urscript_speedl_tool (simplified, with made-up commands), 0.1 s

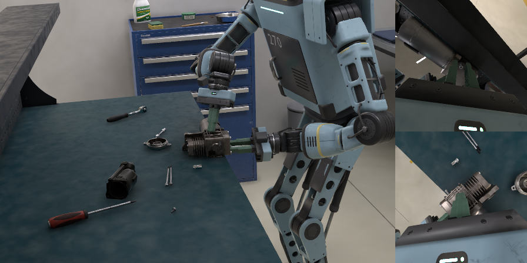R 12 607 1688, -21 90 -39, -90 -2 43, 0. L 75 686 1720, -100 0 -8, 7 46 -88, 18. Base. Camera 697, -2 34 94, 100 5 0

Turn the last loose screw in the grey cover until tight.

right: speedl(in_tool([0.000, 0.000, 0.000, 0.00, 0.00, 0.00]), a=5)
right: rq_move(255)
left: speedl(in_tool([0.000, 0.000, 0.000, 0.00, 0.00, 0.00]), a=5)
left: rq_move(214)
set_base([0.000, 0.000, 0.00])
